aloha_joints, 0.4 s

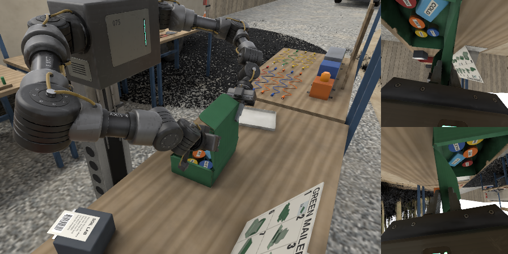R joints 81 42 -106 103 -20 13 56, 519 -80 996, 6 82 -57, -99 -1 -13, 19. L joints 74 46 -94 104 -30 13 52, 518 110 994, 8 -81 -58, 99 1 12, 14. Torso joints 819. Base. Camera 784 -698 1483, -41 73 -54, 86 50 2
[1.286, 0.807, -1.636, 1.813, -0.522, 0.228, 0.916, 0.13, 1.407, 0.733, -1.845, 1.806, -0.353, 0.230, 0.985, 0.18, 0.819, 0.000, 0.000, 0.000]

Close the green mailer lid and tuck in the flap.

[1.166, 0.899, -1.649, 2.018, -0.335, -0.053, 0.624, 0.14, 1.301, 0.817, -1.860, 2.010, -0.188, -0.073, 0.677, 0.14, 0.819, 0.000, 0.000, 0.000]
